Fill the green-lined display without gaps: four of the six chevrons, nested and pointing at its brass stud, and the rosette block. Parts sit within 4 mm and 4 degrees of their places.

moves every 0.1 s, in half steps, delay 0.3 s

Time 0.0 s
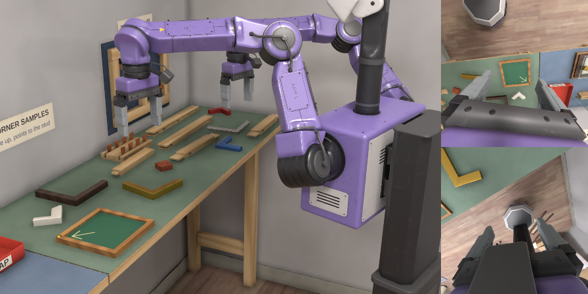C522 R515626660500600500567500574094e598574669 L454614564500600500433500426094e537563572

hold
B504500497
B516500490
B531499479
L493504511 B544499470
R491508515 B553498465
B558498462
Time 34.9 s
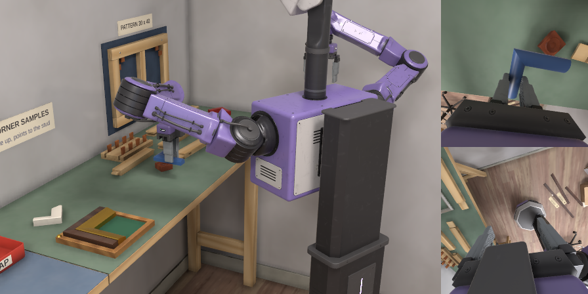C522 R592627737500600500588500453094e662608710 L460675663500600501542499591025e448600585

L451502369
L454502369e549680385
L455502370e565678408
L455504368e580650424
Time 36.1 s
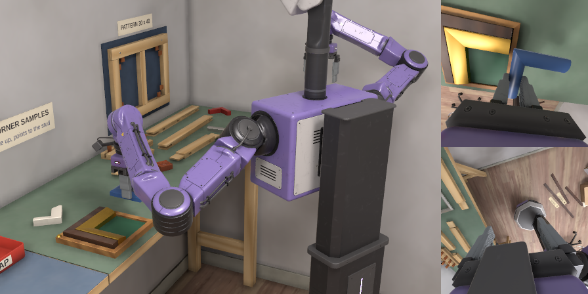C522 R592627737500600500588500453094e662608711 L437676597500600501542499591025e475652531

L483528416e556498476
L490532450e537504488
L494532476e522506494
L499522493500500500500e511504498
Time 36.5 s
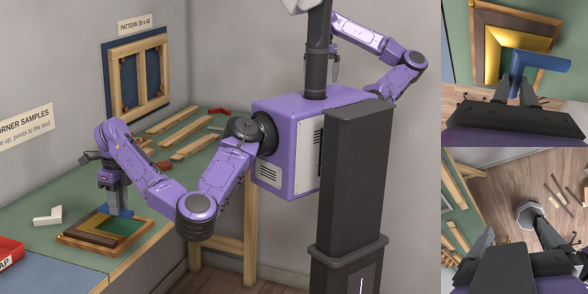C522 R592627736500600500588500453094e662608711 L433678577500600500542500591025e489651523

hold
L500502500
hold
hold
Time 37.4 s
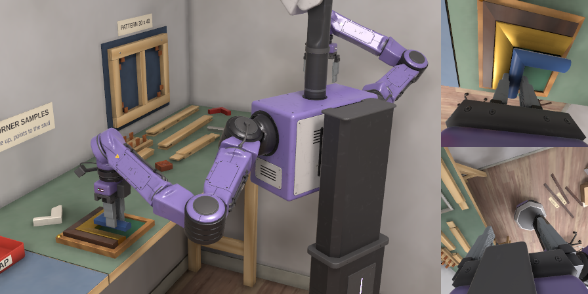C522 R591627737500600500588500453094e662608711 L432683572500600500542500591025e494652521

L496512498494498503500
L496506498490500507500
L499504501487500506500
hold
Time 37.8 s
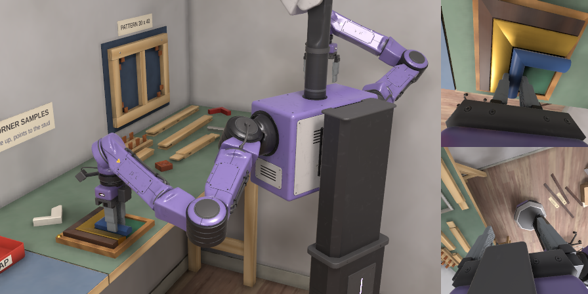C522 R592627737500600500588500453094e662608711 L432687573500600500542500591025e495654522

hold
hold
hold
L500500500500500500510
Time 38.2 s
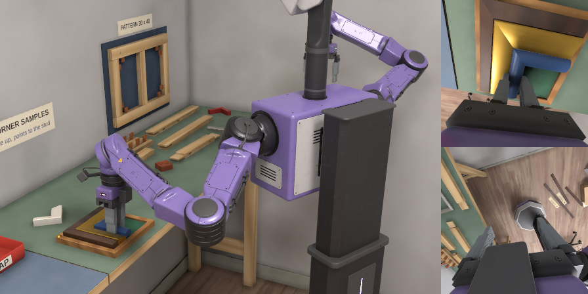C522 R592627737500600500588500453094e662608711 L432688573497600494541507591025e494653522

L500500500500500500507
hold
hold
hold
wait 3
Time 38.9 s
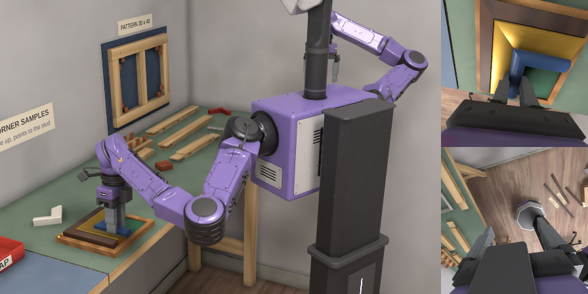C522 R591627737500600500588500453094e662608711 L432688573497600493541508591029e494653522

L499480501500500500520
L496462504500494500500
L480448513500474500500
L463448525501452499500
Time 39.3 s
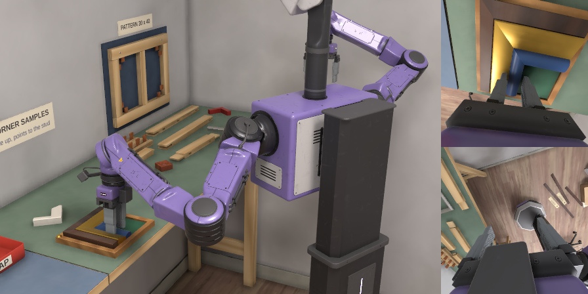C522 R592627737500600500588500453094e662608711 L432688573497600493541508591032e494653522

L449458536501434499500
L441470543503424500500
L441480545503418500500
L440486547503418500500
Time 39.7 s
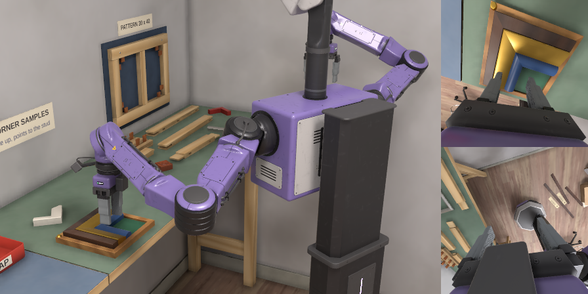C522 R592627736500600500588500453094e662608711 L428679575498600493525507596052e489646521

L438490545503418500500
L438494545503418503500
L438496545503418503500
L438498545503418503500
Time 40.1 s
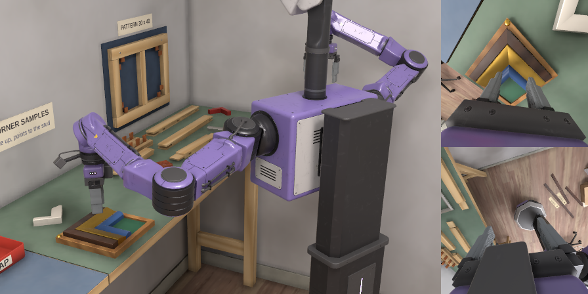C522 R592627737500600500588500453094e662608711 L418676582502600494479506598052e476637526

L437500544503418503500
L436500545503416503500
L436502545503416503500
L436502545501418504500
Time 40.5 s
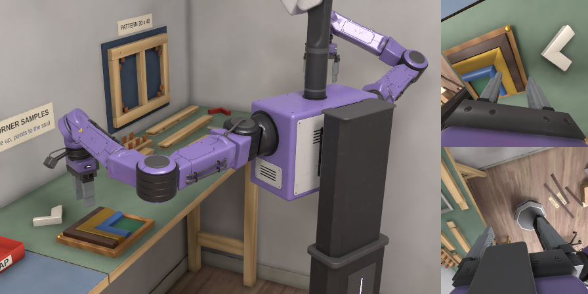C522 R591627737500600500588500453094e662608710 L407675590503600497436504577052e467632533

L437504544500418503500
L437506544500418503500
L439510542500420503500
L441514540501424504500
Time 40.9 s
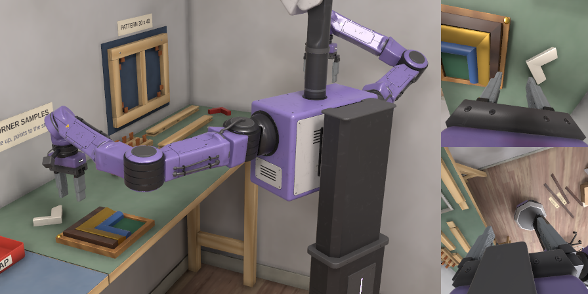C522 R591627737500600500588500453094e662608710 L397676598502600499408503539052e458629541

L450524534501436504500
L461532525498450504500
L475536514500470503500
L488532505
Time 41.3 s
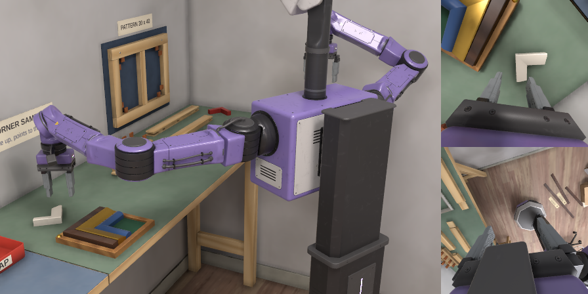C522 R591627737500600500588500453094e662608710 L386678605501600500400501494052e452628551

L497522500
hold
L500504500
hold
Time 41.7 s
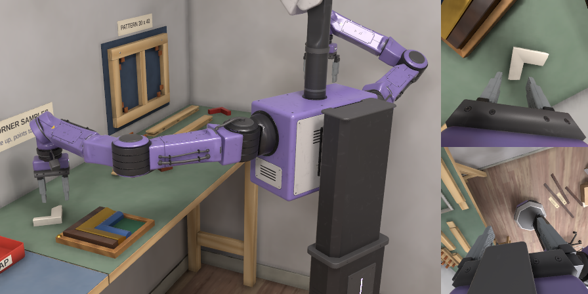C522 R591627737500600500588500453094e662608710 L382683607500600500403500476052e449627556

hold
hold
L500514497
L499528496500498500500
L499538496
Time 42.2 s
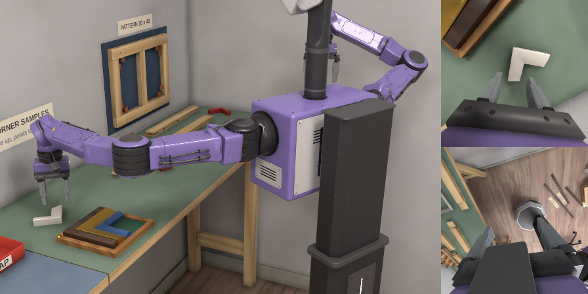C522 R591627737500600500588500453094e662608711 L382684607500600500403500476052e449628556

L499536499500498500492
L500528500
L500518500
L500510500
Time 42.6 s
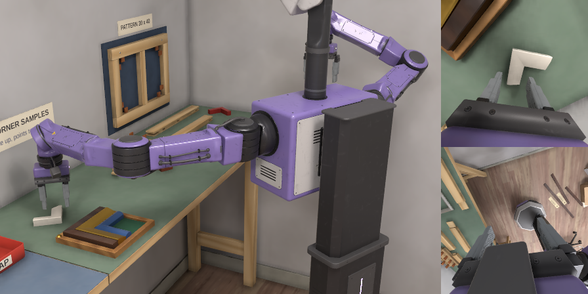C522 R592627737500600500588500453094e662608711 L382689607500600500403500475052e449628556

hold
hold
L500500500500500500474
hold
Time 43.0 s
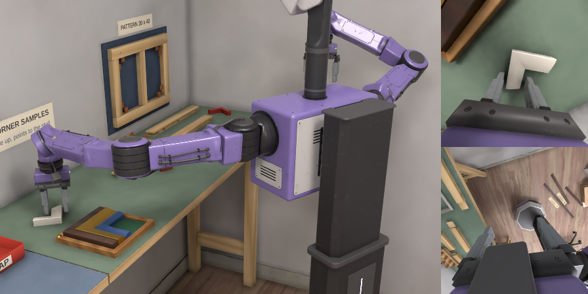C522 R592627737500600500588500453094e662608711 L382692607500600500403500475044e449629557

hold
hold
hold
hold
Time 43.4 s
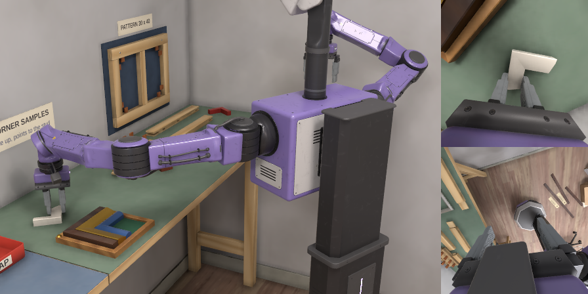C522 R591627737500600500588500453094e662608711 L382692607500600500403500475029e449629557

L501480499500502500500
L506460497500506500500
L522436488500524500500
L541428479500544500500
L558434469500564500500
L570452464499576499500
L575468461499582499500
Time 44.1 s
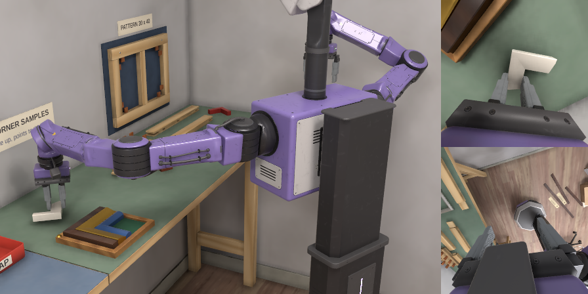C522 R591627737500600500588500453094e662608711 L383687606500600500402500479029e450628555

L577480460499584499500
L577486460500584500500
L577490460500584500500
L577494460499584499500
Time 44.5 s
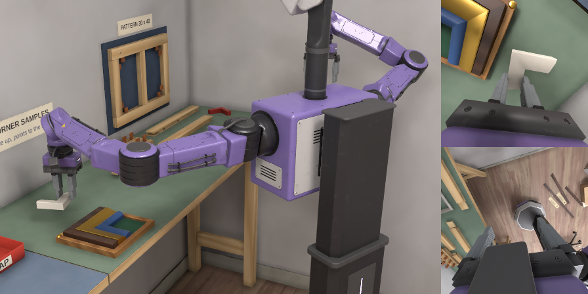C522 R592627736500600500588500453094e662608711 L393677601500600500402500519029e456629545

L575498461499584499500
L575500461499586499500e558516450
L575502461500586500500e562522455
L576502458499586499500e563522456
